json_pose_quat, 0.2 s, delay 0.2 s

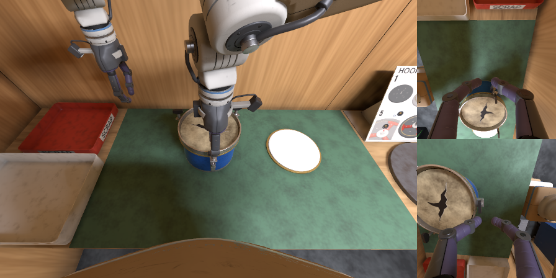R 325 -2 247, 0 0 -100, -100 -6 0, 17, tips 0 -17 146, 0 17 147. L 481 241 271, 0 -1 -100, 100 3 0, 17, tips 0 17 146, 0 -17 147. Base. Head 0 53. Camera 93 11 580, 60 -1 -80, 0 -100 1
{"right": {"position": [0.325, -0.002, 0.247], "rotation": [0.001, 0.727, -0.687, 0.001], "gripper": 0.017, "thumb": [0.000, -0.017, 0.146], "index": [0.000, 0.017, 0.147]}, "left": {"position": [0.481, 0.241, 0.271], "rotation": [0.002, 0.695, 0.719, -0.002], "gripper": 0.017, "thumb": [0.000, 0.017, 0.146], "index": [0.000, -0.017, 0.147]}, "base": [0.000, 0.000, 0.000], "head": [0.002, 0.930]}

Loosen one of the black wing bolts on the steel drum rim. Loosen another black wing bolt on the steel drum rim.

{"right": {"position": [0.326, -0.008, 0.246], "rotation": [-0.001, 0.727, -0.687, -0.001], "gripper": 0.018}, "left": {"position": [0.482, 0.236, 0.272], "rotation": [-0.001, 0.695, 0.719, 0.001]}, "head": [0.004, 0.930]}
